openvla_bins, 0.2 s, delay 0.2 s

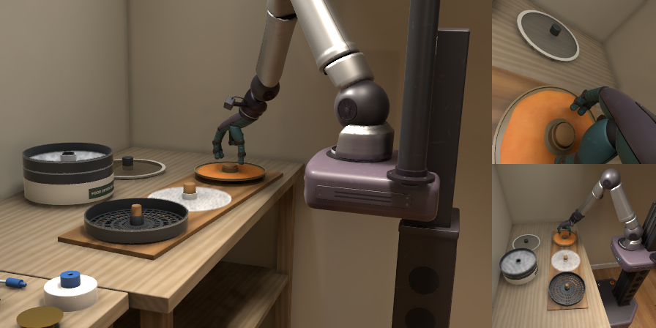R -45 -20 1826, -2 97 24, -70 -19 69, 71, tips 15 4 125, 24 90 125, 6 90 125, -10 40 66, -21 39 59. Base. Camera 1344, 2 -97 -24

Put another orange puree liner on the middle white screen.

128 137 130 128 128 128 158 128 129 128 128 126 128 128 126 128 128 128 128 128 128 128 128 128 128
